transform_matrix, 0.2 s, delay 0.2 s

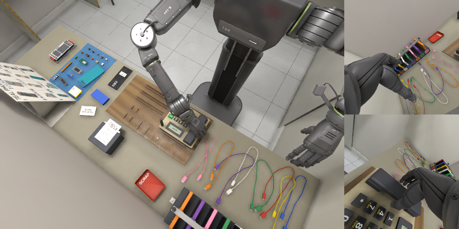R 449 40 890, 1 0 -100, -1 100 0, 53, tips 12 6 105, 18 72 106, 4 72 106, -11 72 103, -23 73 92. L 423 333 1208, 0 0 -100, -100 0 0, 81, tips 13 10 103, 18 -89 104, 3 -90 105, -11 -90 102, -24 -88 86. Base. Camera 711 111 1738, -28 -23 -93, -58 81 -3
right matrix: -1.000 -0.013 0.007 0.449 -0.013 1.000 0.003 0.040 -0.007 0.003 -1.000 0.890; gripper: 0.053; thumb: 0.012 0.006 0.105; index: 0.018 0.072 0.106; middle: 0.004 0.072 0.106; ring: -0.011 0.072 0.103; little: -0.023 0.073 0.092
left matrix: 0.000 -1.000 -0.002 0.423 -1.000 0.000 -0.001 0.333 0.001 0.002 -1.000 1.208; gripper: 0.081; thumb: 0.013 0.010 0.103; index: 0.018 -0.089 0.104; middle: 0.003 -0.090 0.105; ring: -0.011 -0.090 0.102; little: -0.024 -0.088 0.086
base: 0.000 0.000 0.000

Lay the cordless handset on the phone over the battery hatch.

right matrix: -1.000 0.013 0.013 0.449 0.013 1.000 0.005 0.039 -0.013 0.006 -1.000 0.905; thumb: 0.013 0.006 0.104; index: 0.018 0.073 0.105; ring: -0.011 0.073 0.103; little: -0.023 0.074 0.092
left matrix: 0.000 -1.000 -0.002 0.423 -1.000 0.000 -0.001 0.332 0.001 0.002 -1.000 1.208
